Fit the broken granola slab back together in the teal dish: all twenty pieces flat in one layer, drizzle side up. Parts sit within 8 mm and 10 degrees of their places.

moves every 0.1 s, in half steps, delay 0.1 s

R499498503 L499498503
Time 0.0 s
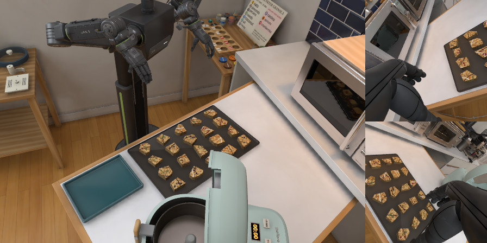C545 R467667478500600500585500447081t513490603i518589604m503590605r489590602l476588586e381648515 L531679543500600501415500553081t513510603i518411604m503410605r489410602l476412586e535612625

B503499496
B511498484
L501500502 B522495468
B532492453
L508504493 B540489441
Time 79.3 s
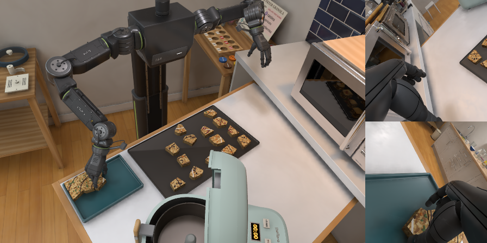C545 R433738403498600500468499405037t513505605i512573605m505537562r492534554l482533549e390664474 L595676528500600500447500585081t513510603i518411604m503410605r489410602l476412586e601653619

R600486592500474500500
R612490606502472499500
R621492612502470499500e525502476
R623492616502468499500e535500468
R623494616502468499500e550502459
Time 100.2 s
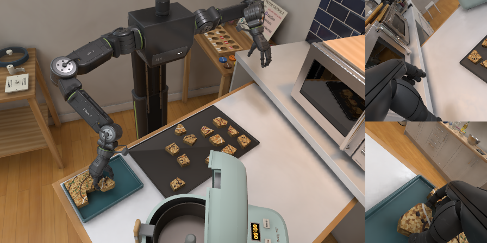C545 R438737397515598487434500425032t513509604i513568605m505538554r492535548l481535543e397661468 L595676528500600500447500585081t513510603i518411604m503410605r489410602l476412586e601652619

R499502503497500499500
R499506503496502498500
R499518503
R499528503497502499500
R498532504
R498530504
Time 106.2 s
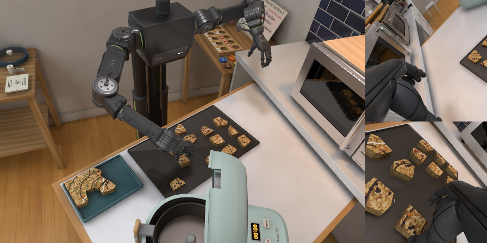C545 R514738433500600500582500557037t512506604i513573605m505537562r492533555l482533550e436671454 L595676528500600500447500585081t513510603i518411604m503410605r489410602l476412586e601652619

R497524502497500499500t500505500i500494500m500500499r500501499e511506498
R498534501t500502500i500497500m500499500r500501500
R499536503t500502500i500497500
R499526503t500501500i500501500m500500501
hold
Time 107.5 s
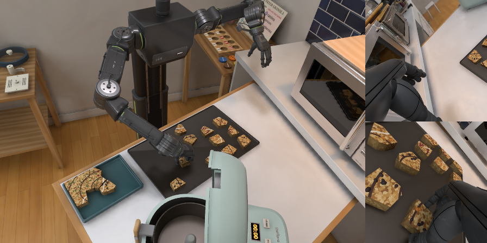C545 R514744433500600499582500557031t512509605i513569605m505537563r492534555l482533550e438674454 L595676528500600500447500585081t513510603i518411604m503410605r489410602l476412586e601652619

Rt500505500i500495500
Rt500504500i500495500
Rt500504500i500495500
Rt500502500i500498500
Rt501506499i501494499m500500498r500500499l500500499
Rt501507499i501493499m500500497r500500497l501500498
R498488501t501509499i501492499
R498470501t500508499m500500497l501500498
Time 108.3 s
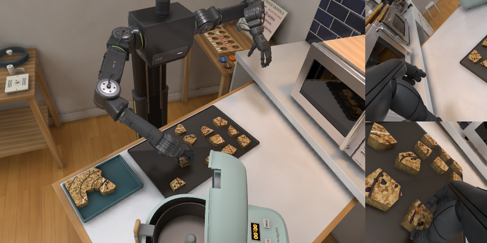C545 R514744433500600499582500557023t513514605i513563605m505537561r492534554l482533549e438674454 L595676528500600500447500585081t513510603i518411604m503410605r489410602l476412586e601652619

R495456499500506500500m500500497r500500498l500500498
R485448495500516500500r500500498
R470454485500534500500m500500497r499500498l500500498
R455468475500554500500e434468506
R439480464500574500500m500500498r500501498l500501499e421466511
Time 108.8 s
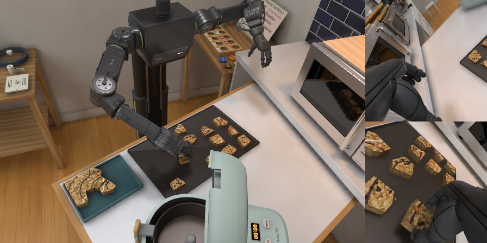C545 R513737432500600499586501551022t513515605i513563605m505537557r492534551l482533546e433670454 L595676528500600500447500585081t513510603i518411604m503410605r489410602l476412586e601652619

R427488454502590499500e412464519
R419490448502602499500e414458523
R413492446501608497500
R413494446501610497500m500501499r499501499l500501499
R413494446501610497500e441472525 Le502498499
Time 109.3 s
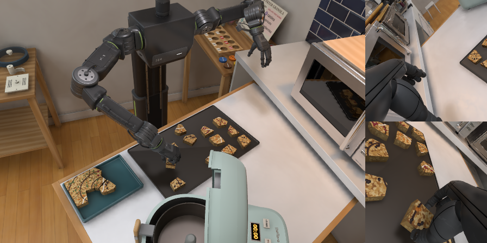C545 R501734424499600499600501501022t513515605i513563605m505537555r492535549l482534545e417662458 L595676528500600500447500585081t513510603i518411604m503410605r489410602l476412586e601653619

R415496445501610497500e449490523
R414496444500612500500e457504521
R413498442498614501500e470508515
R413498442498614501500e482508508
R412498440496614500500
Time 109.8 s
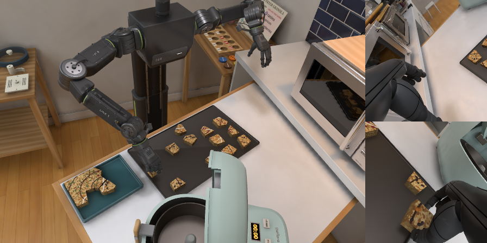C545 R483734413499600501573502432023t513515605i513563605m505538554r491536548l482535544e406659462 L595676528500600500447500585081t513510603i518411604m503410605r489410602l476412586e601653619

R412500440497614502500
R412502440497614502500
R413502442499614503500
R413504442499614503500e542506478
R411506443499614503500e552502474
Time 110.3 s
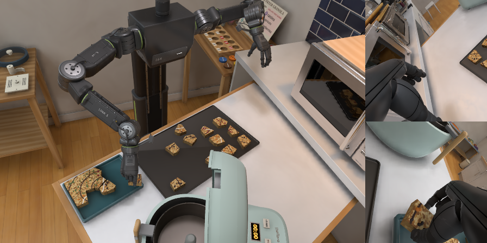C545 R465734400501600501497501400023t513515605i513563605m505538554r491536548l482535544e406661462 L595676528500600500447500585081t513510603i518411604m503410605r489410602l476412586e601653619

R416506447499608503500e560502472
R423506452499600503500e560506476
R436506461499584503500
R451506471499566503500
R467504482499544503500
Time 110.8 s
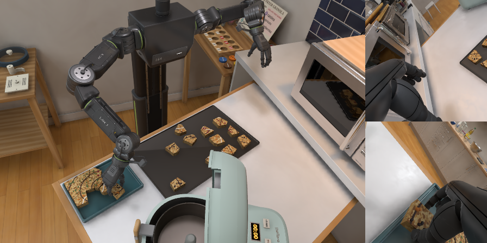C545 R449736389501600501433501426023t513515605i513563605m505538554r491536548l482535544e416662458 L595676528500600500447500585081t513510603i518411604m503410605r489410602l476412586e601652619

R480502493
R492500498501512502500
hold
hold
hold
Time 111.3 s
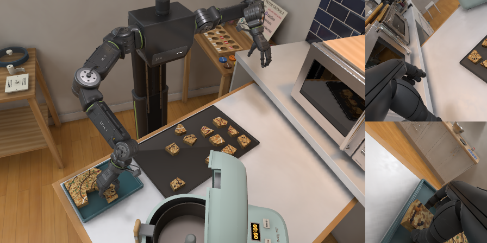C545 R445737387500600501420501441023t513515605i513563605m505538554r491536548l482535544e420664457 L595676528500600500447500585081t513510603i518411604m503410605r489410602l476412586e601652619

R499498503
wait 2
R499500503498498501500t501508499
R499504503
R498512504497498502500
R498516504
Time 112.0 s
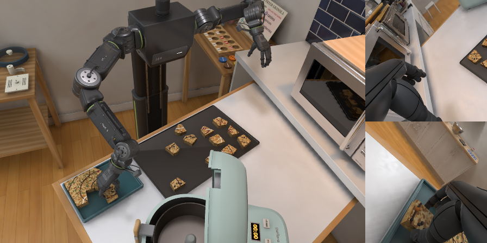C545 R445737387500600500420500440023t513515605i513563605m505538554r491536548l482535544e420664457 L595676528500600500447500585081t513510603i518411604m503410605r489410602l476412586e601652619

R494516506498502501500
R492512507500504500500
R492510507
R496512505
R500516504
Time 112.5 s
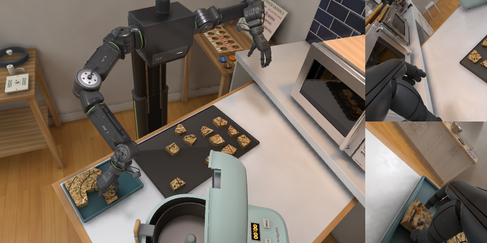C545 R444740387499600500419499441023t513515605i513563605m505538554r491536548l482535544e420665457 L595676528500600500447500585081t513510603i518411604m503410605r489410602l476412586e601652619

R507520505
hold
R505508504
hold
hold
